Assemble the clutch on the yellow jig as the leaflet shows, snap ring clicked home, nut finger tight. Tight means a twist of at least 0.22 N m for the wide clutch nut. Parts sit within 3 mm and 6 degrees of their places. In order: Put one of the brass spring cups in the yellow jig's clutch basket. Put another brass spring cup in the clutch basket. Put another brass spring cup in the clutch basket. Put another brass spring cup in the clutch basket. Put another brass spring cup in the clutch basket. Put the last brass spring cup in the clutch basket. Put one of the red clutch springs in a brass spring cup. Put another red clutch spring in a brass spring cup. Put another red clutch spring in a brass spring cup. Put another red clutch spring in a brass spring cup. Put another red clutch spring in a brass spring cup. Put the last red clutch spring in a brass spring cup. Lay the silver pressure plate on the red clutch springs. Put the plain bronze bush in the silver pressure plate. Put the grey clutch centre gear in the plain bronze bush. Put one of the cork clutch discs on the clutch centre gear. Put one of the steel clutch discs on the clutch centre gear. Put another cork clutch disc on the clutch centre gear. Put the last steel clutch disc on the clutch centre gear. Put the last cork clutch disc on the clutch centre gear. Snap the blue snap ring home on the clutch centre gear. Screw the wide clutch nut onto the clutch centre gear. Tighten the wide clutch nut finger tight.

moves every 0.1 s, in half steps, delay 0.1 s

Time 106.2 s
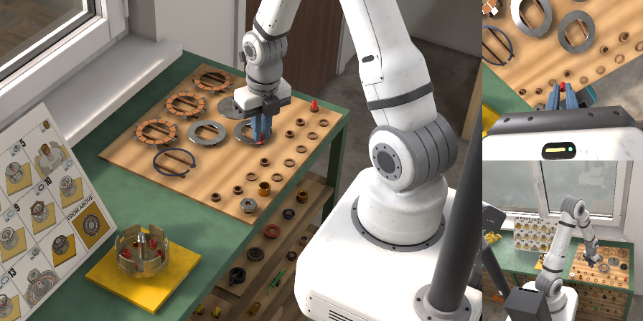C542 R518774573500600501587500549011e542631541

R439486406
R439486406
R439486406
R439486406
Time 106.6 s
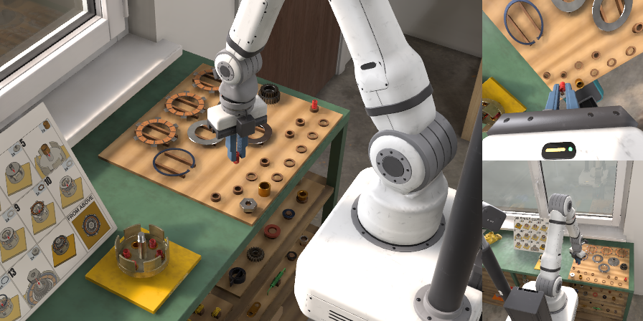C542 R507771555500600501587500549011e536628528

R439486406
R439486406
R437486405
R436486407
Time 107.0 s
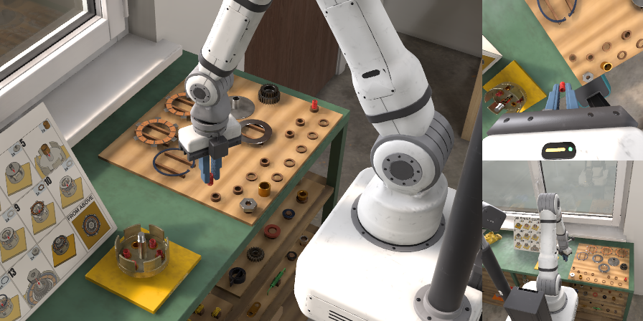C542 R494768535499600501587500549011e531627515

R436488407500500500500
R437492405
R437494405
R437500405
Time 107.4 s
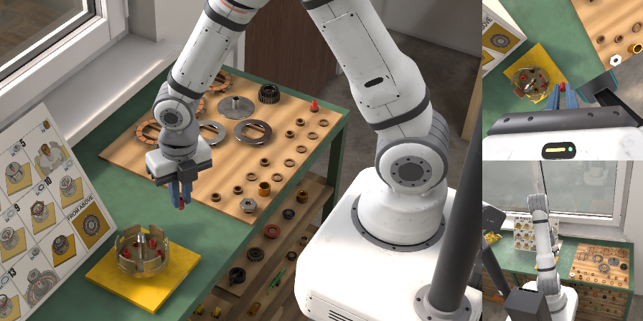C542 R481765515500600501587500549011e526627503

R440510412
R457538439
R477564470
R491562491
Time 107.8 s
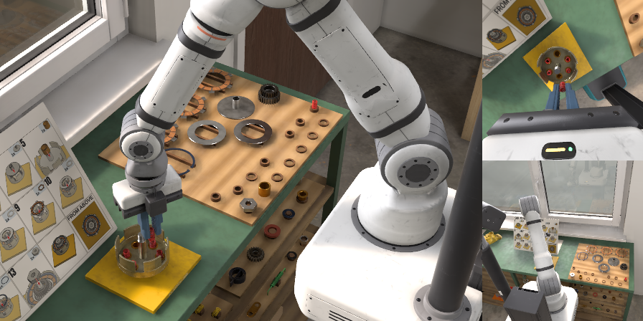C542 R468766496500600501587500549011e518632494

R498544499
R502520501
R502506501
hold
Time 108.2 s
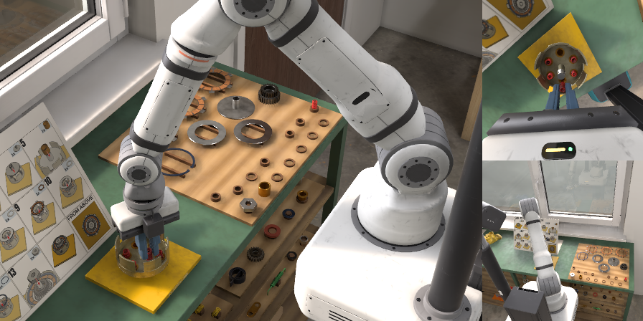C542 R467778494499600500587500549011e511638494

hold
R500512500
R500524500
R500526500
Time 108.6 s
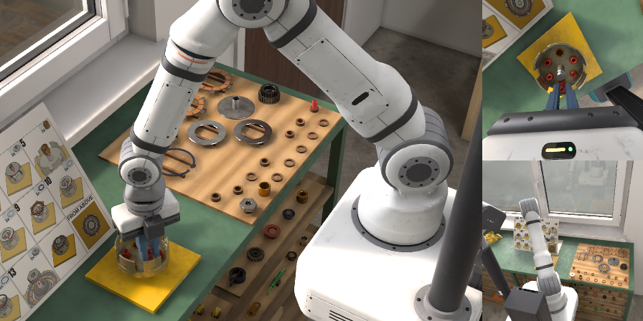C542 R467779494499600500587500549011e510639494

R500518500
R500512500
R500510500
hold
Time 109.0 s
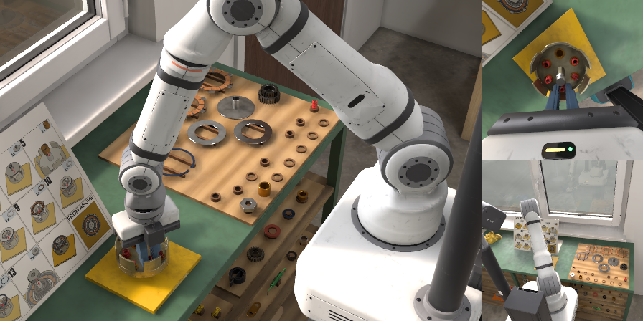C542 R467783494499600500587500549011e507642494

hold
hold
R500508500
R500516500500500500514
R500514500500500500506
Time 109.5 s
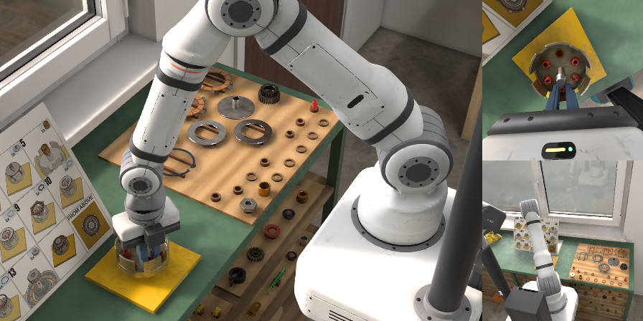C542 R467785494499600500587500549011e506643494

hold
hold
hold
hold
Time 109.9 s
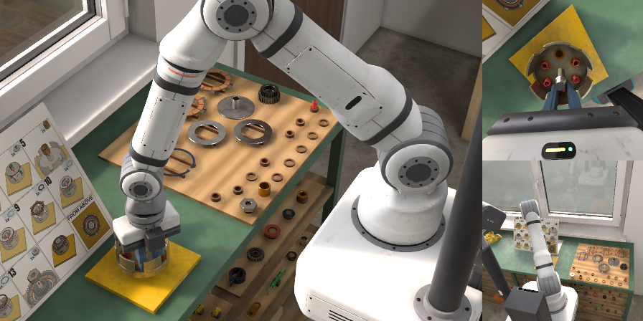C542 R467787494499600500587500549017e505644494

hold
hold
R500478500
R500452500
R502424501
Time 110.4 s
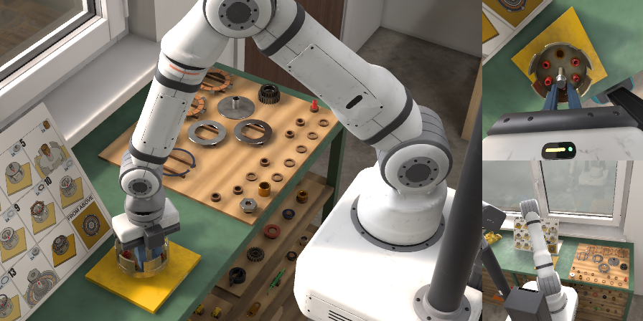C542 R466783494499600500587501549017e506643494

R505410506500500500508
R524432536
R546468571
R558494589
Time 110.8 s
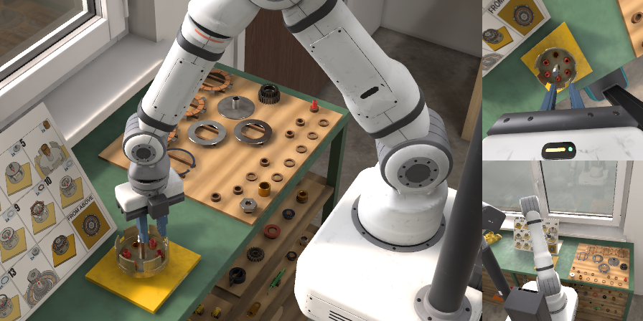C542 R470768499499600500587501549025e518632495

R558502592
R561506591
R561506591
R560506593
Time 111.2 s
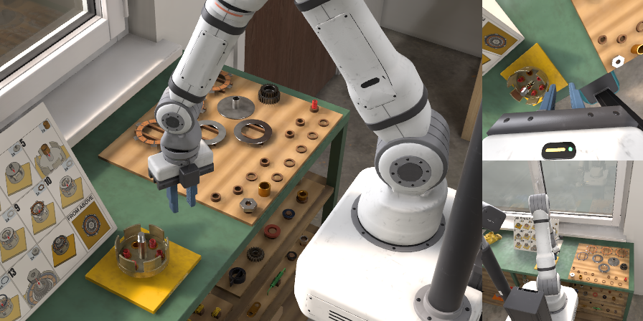C542 R483769519499600500587501549025e524629506

R560504593
R560506593500500500500
R560506593
R561506591
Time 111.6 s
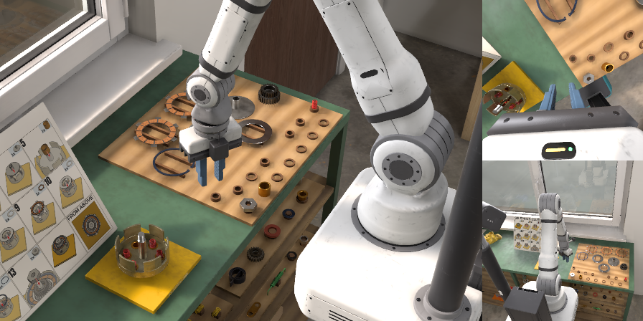C542 R496770538499600500587501549025e530628518

R561504591
R560506593
R559506594
R559506594
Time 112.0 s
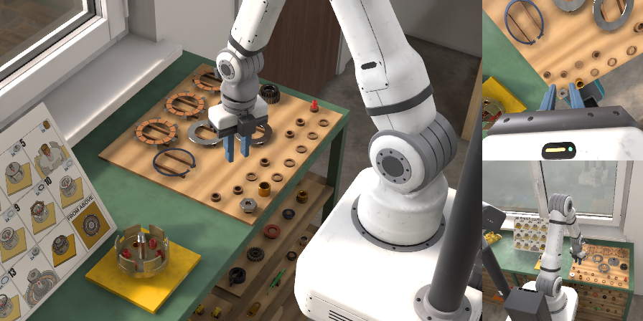C542 R508771558499600500587501549025e537628530

R560506593
R561506594
R561506594
R559506594
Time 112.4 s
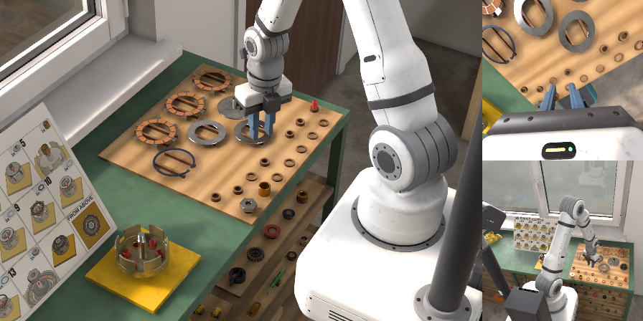C542 R521772577499600500587501549025e544631542

R559506594500500500500
R560506593
R560506593
R560506593
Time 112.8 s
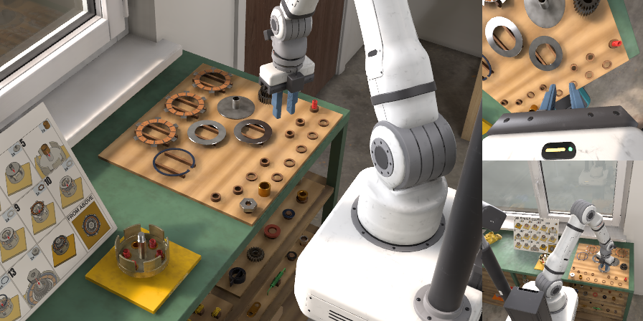C542 R534773597499600500587501549025e552635552

R560506593
R560506593
R558508589
R549520576
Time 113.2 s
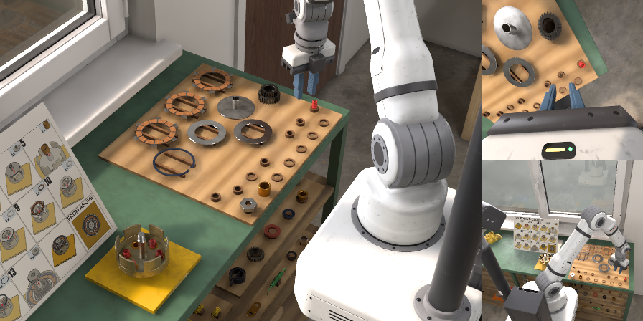C542 R546774615499600500587501549025e560641562

R536534557
R520538531
R506532512
R500518500
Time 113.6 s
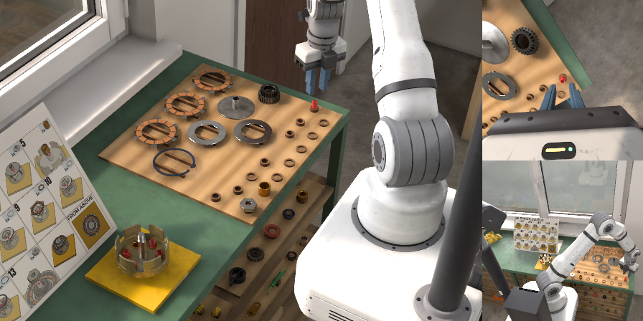C542 R554781627499600500587501549025e564649571

hold
R500502500
R500500500
hold
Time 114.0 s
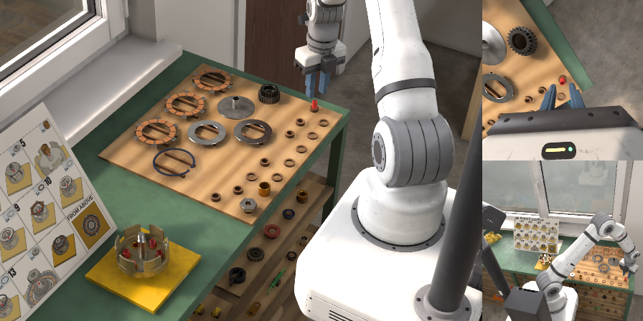C542 R554783627499600500587501549025e564651572

hold
R498518499
R497536500
R499538502
R500530500
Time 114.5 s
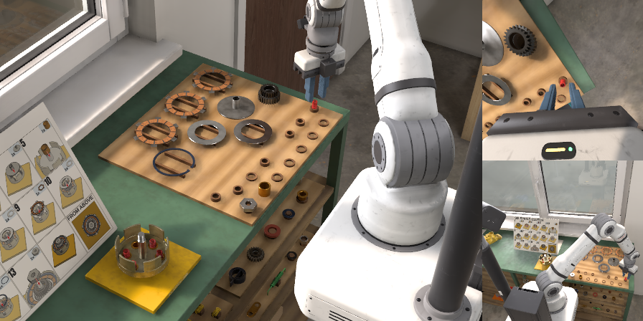C542 R554785627499600500587501549025e563653574

R501516498
hold
hold
R500498500500502500482
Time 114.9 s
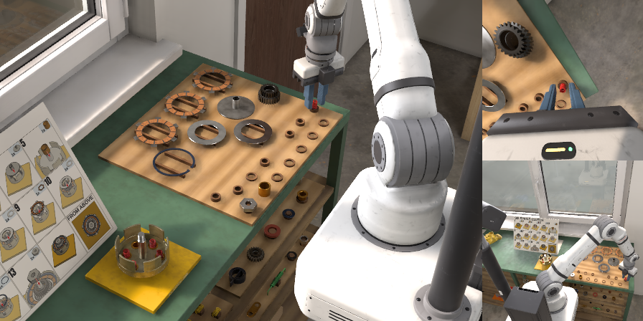C542 R553791627499600500587501549025e563656576

hold
R500500500500500500500
R500500500
hold
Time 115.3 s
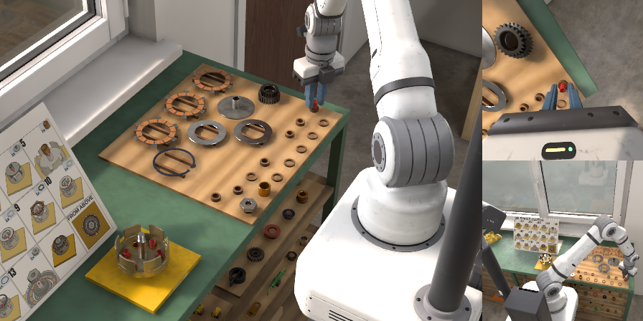C542 R553791627499600500587501549015e563656576

hold
hold
hold
R500478500
R498454496
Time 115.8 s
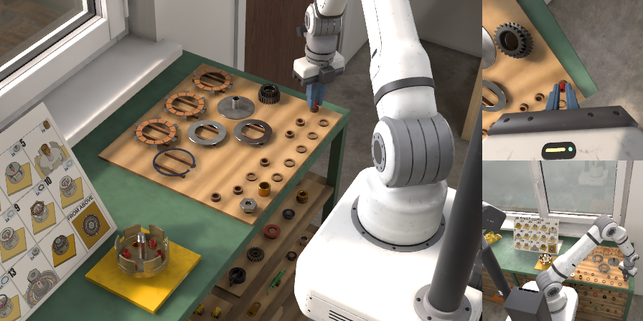C542 R553790627499600500587501549011e563656576

R481442475
R459448450
R443464428
R435478418
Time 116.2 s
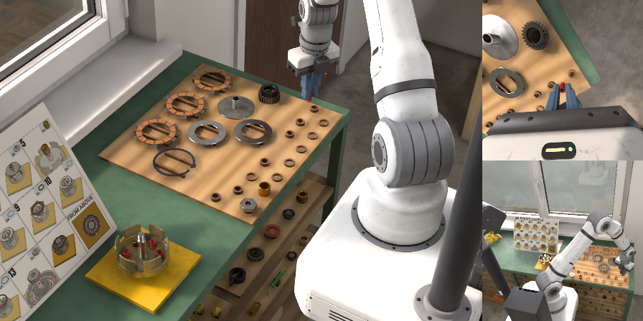C542 R549780622499600500587500549011e561647569

R431486413
R431486413
R432486411
R432488411
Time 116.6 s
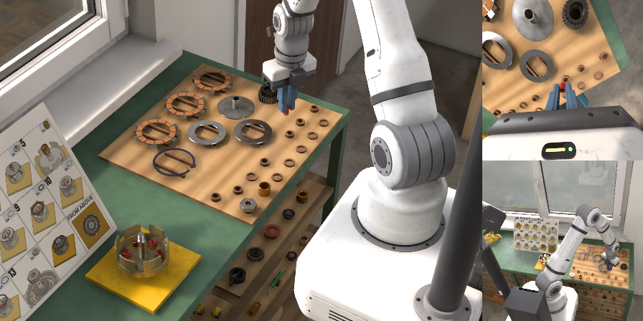C542 R533776602499600501587500549011e553639558

R431488413
R432486416
R433486414
R431488413
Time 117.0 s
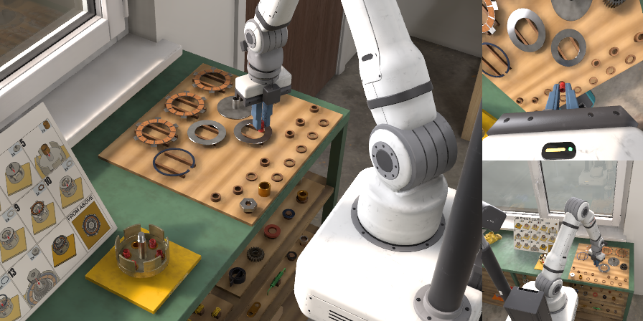C542 R518774583499600501587500549011e544634547

R431488413
R431488413
R431488413500500500500
R431486413
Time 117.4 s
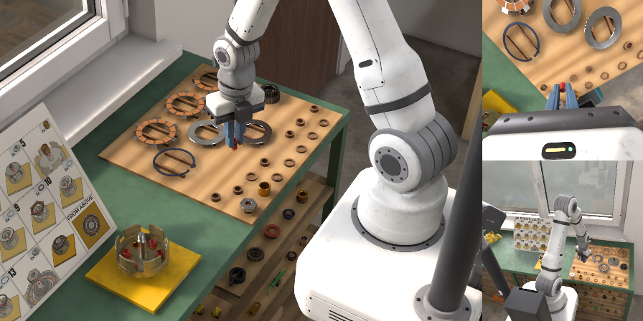C542 R504771564499600500587500549011e537631536

R431486413
R431488413
R430488415
R430488415
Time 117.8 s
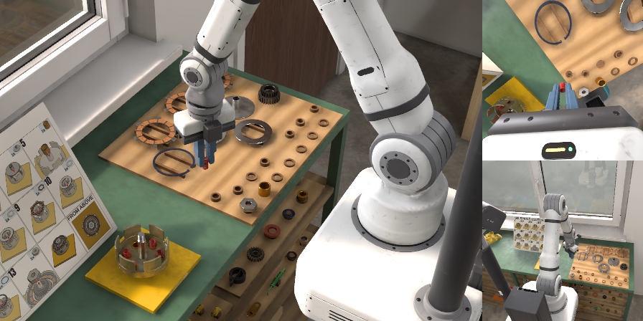C542 R489768546499600501587500549011e530630524

R430488415
R431488413
R429488414
R430492412
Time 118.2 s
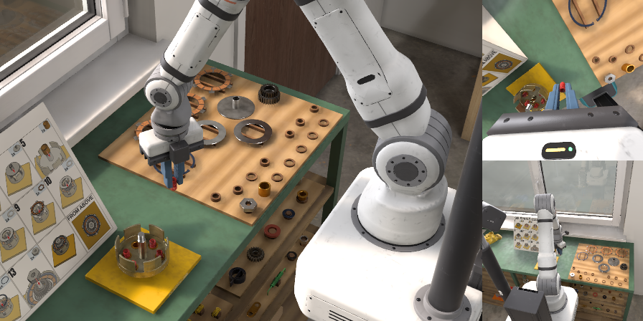C542 R474766527499600501587500549011e524630513

R431500413
R434510420
R456538445
R478562475
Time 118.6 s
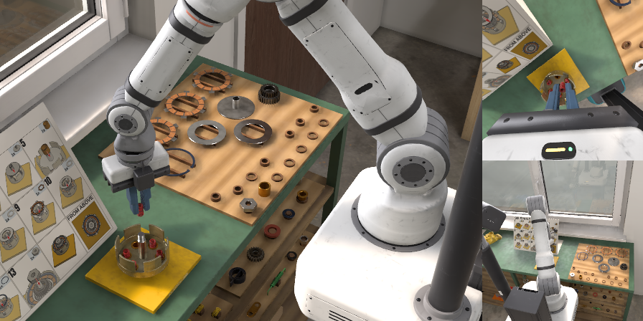C542 R460767510499600500587500549011e517634503

R495560494
R498540499
R500520500
hold
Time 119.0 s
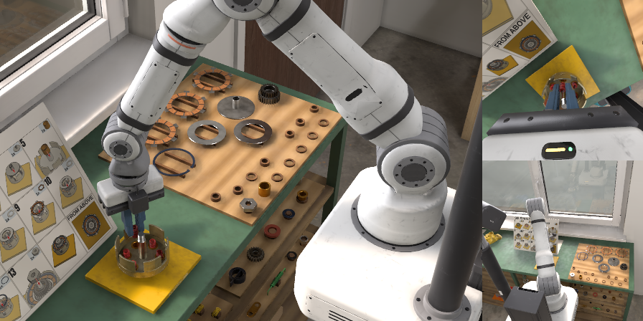C542 R459778508499600500587501549011e509641502

hold
hold
R502512501
R502524501
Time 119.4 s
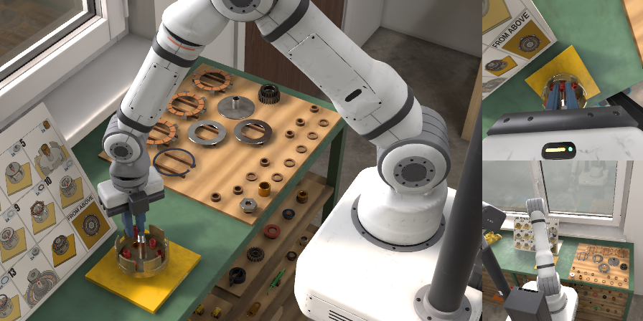C542 R459778508499600500587501549011e508641502

R500524500
R500518500
R500512500
R500510500
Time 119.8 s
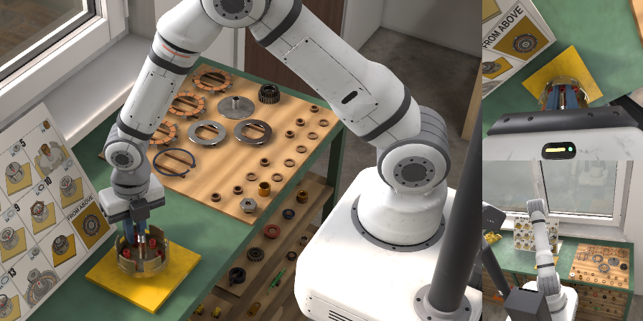C542 R459783508499600500587501549011e505644502

R500506500
hold
hold
R501508498
R501516498500500500514
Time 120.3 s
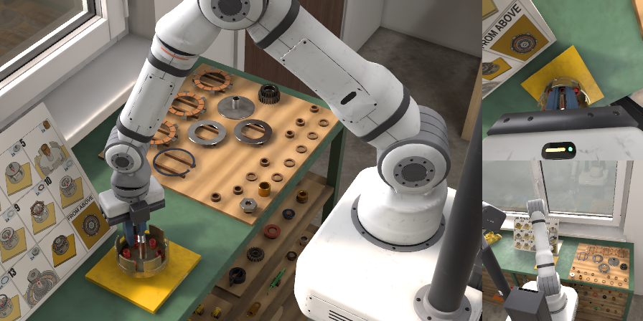C542 R459784508499600500587501549011e505645503

R500514500500500500506
hold
hold
hold
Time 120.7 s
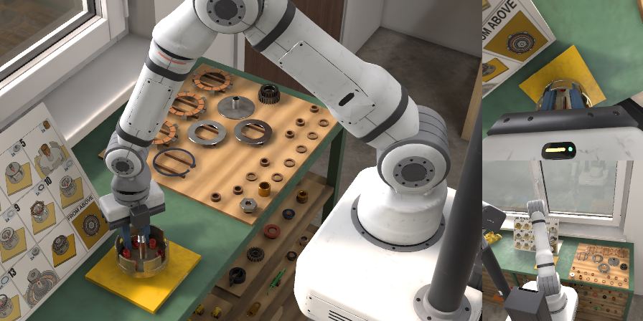C542 R459787508499600500587501549020e503647503

hold
hold
hold
R500478500
R500450500
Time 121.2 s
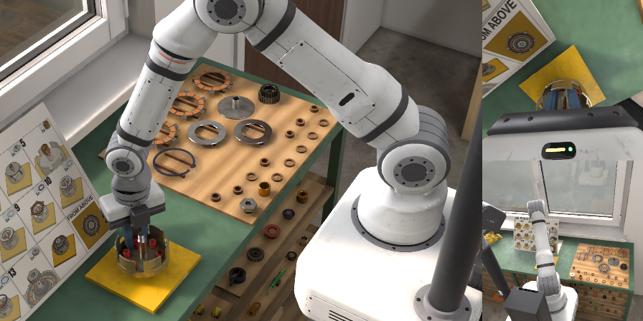C542 R459787508499600500587501549017e503647503

R500420503
R505408511500500500515
R518434547
R533472582
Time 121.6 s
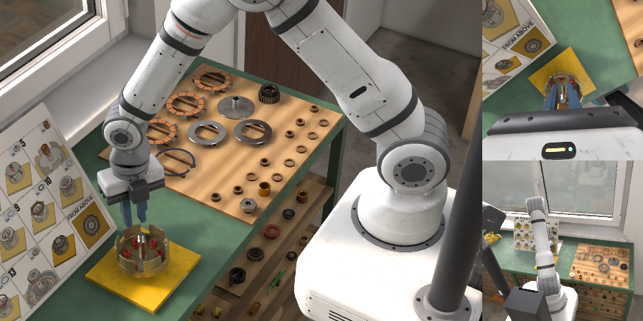C542 R459770510498600500587501549019e512637502

R540500603
R541506606501498498500
R542506605
R542506605
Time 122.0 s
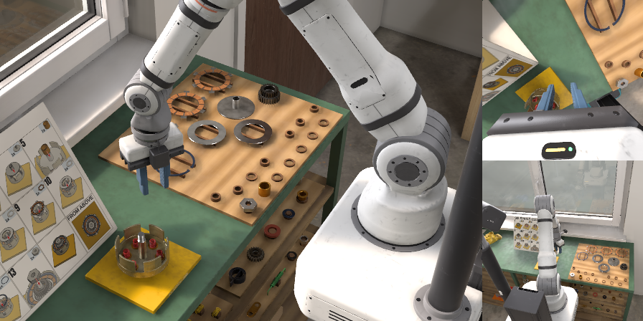C542 R468769531499600500587501549032e518634513

R543508606500500500500
R542508605
R542506605
R542506605
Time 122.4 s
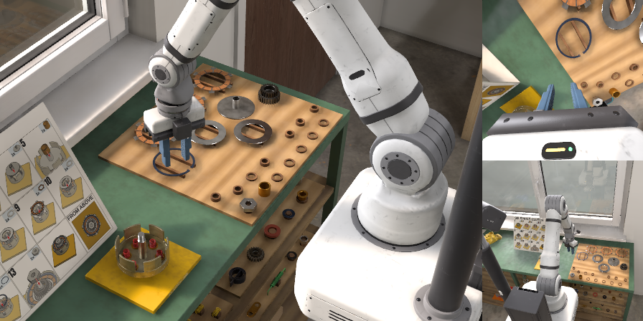C542 R477770554499600500587501549032e522636526

R542506605
R542508605
R541506606
R542508605500498500500
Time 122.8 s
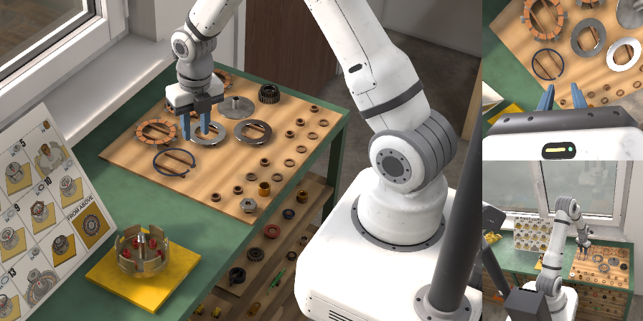C542 R485772573499600500587501550032e527638538

R542506605
R542508605
R542506605
R542508605
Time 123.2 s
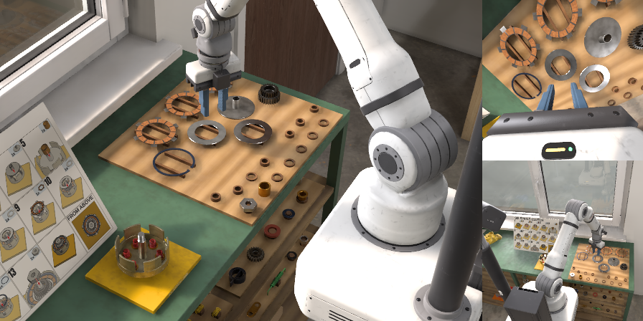C542 R495773599499600499586501550032e532644551

R542506605
R538508602503498500500
R534520587
R526534567
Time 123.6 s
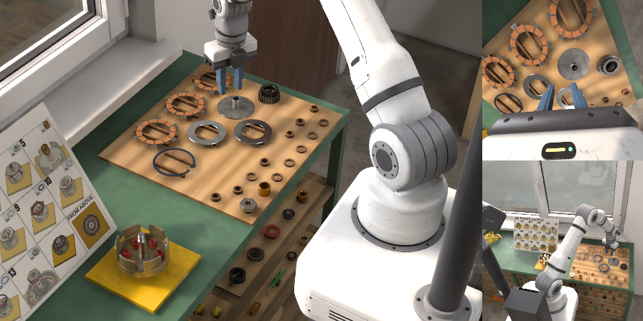C542 R503775618499600500586501551032e537651562

R515538537
R505532513
R500520500
hold
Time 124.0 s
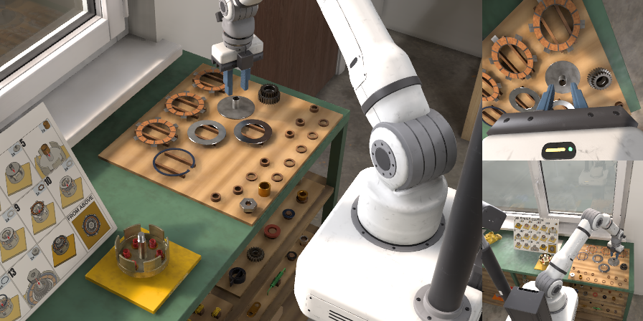C542 R507782628499600500586500551032e538659569

hold
R500500497
hold
hold
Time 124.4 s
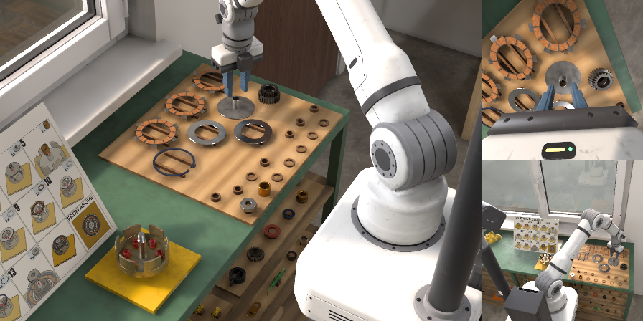C542 R506783627499600501586500551032e538659569

hold
R500520500
R502540501
R502546501
R500536500
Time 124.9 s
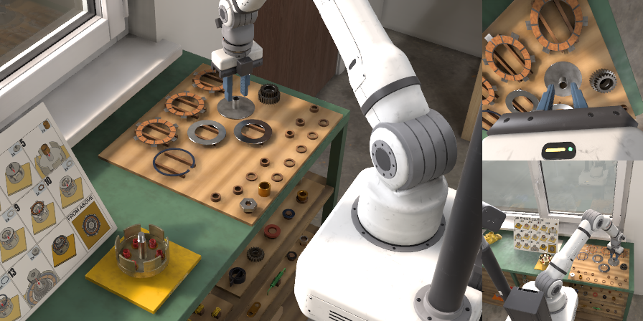C542 R506786627499600500586500551032e537662571

R500520500
hold
R500500500
R501500498499500502478
